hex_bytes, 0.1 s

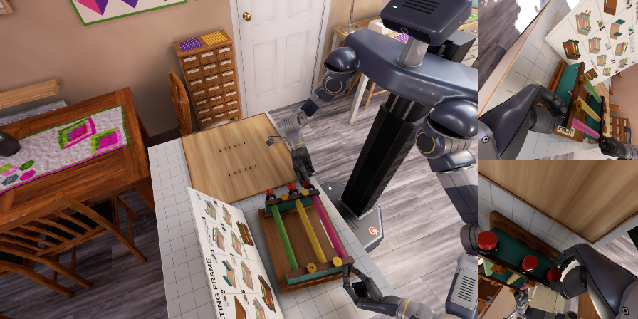R 179 768 521, 21 0 -98, 8 100 2, 21, tips 15 30 124, 23 66 125, 6 65 125, -10 43 56, -22 42 51. L 247 767 200, -30 9 95, 72 -64 29, 0, tips 10 -42 123, 28 -53 124, 4 -56 124, -10 -42 61, -21 -41 55. Base. Camera 1715, -8 76 65, 99 10 0

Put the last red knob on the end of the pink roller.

800800800800800800F077E675884E80E866828803854823800800800800800800800800800800800800FFF82A7427587D58607BE80086C7B18018007E47FB8017F3800800800
